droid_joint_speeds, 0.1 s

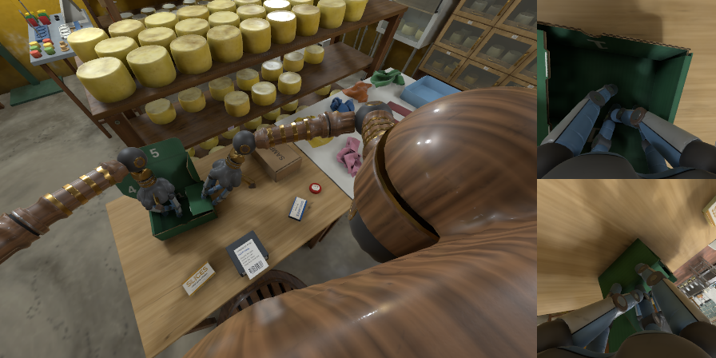R joints 58 71 -112 118 76 -49 -23, 550 -61 86, 6 56 -82, 10 82 57, 0, tips 0 28 160, 32 5 189, -1 40 191, -32 4 190. L joints 36 71 -103 94 81 -88 17, 597 133 37, -26 4 -97, -70 68 22, 0, tips 0 -25 161, 32 -5 189, -1 -30 188, -34 -3 189. Torso joints 373. Base. Camera 92 -40 815, 46 -29 -84, -53 -85 0

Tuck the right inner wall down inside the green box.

[-0.75, 0.15, 0.26, -0.08, -0.23, -1.16, 0.79, 1.00, 0.000, 0.000, 0.000, 0.000, 0.000, 0.000, 0.004, -0.018, -0.006, 0.000, 0.000, 0.000, 0.00, 0.00, 0.00, 0.00, 0.00, 0.00, 0.01, 1.00, 0.000, 0.000, 0.000, 0.000, 0.000, 0.000, 0.000, 0.000, 0.000, 0.038, -0.010, -0.004, 0.002, 0.000, 0.000, 0.00]
